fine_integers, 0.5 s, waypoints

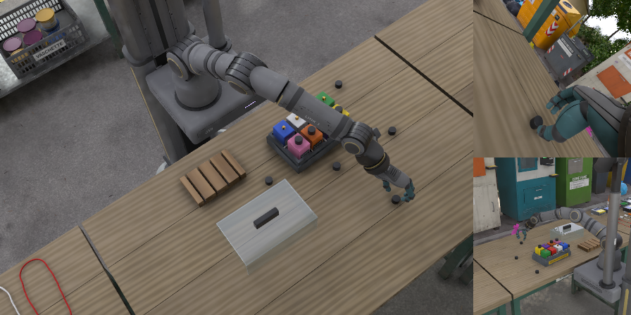R 691 219 46, 11 4 -99, 93 34 11, 32, tips 12 17 104, 20 62 105, 5 61 105. Base. Camera 1025 -375 1285, -47 23 -85, 57 81 -10
69130,21892,4592,17636,25173,1448,3193,1248,1701,10417,2017,6165,10513,505,6142,10525,0,0,0

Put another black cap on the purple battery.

69328,22083,1519,17611,25134,1515,3155,1257,1709,10419,2013,6170,10510,499,6084,10517,-1,13,2
